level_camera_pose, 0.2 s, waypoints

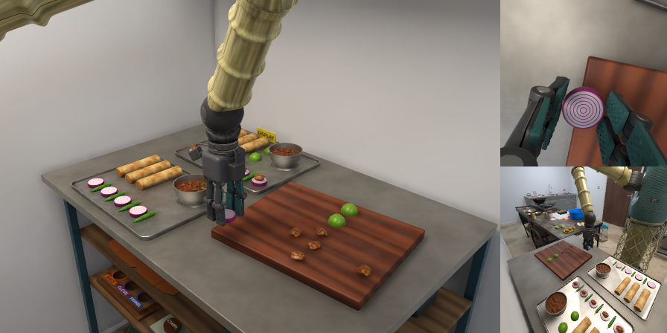R -56 546 912, 1 100 -1, 71 0 70, 44. Base. Camera 639, 0 43 90, 100 0 0
R486637478501600499571500570044 B500500500

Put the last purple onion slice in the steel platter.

R473637483500600500571500570043
